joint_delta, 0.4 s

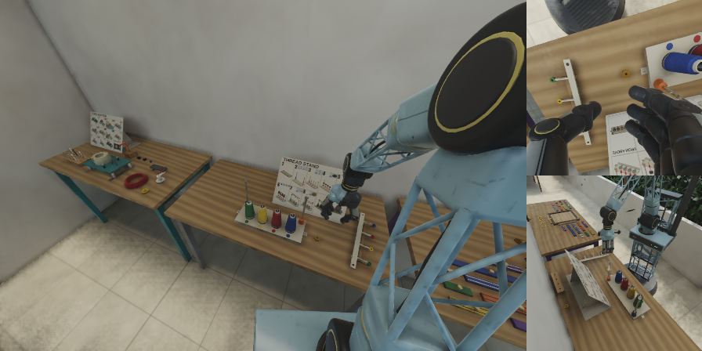R joints 9 10 -3 128 1 40 -66, 525 -102 195, 2 -1 -100, 61 79 1, 38, tips 0 -32 176, 30 30 178, 0 30 178, -30 30 178. Torso joints 487. Base. Camera 25 207 827, 77 3 -64, 3 -100 0

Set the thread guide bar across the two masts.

R609591494455518468279499t500500500i500500500m500500500r500500500 B500500500
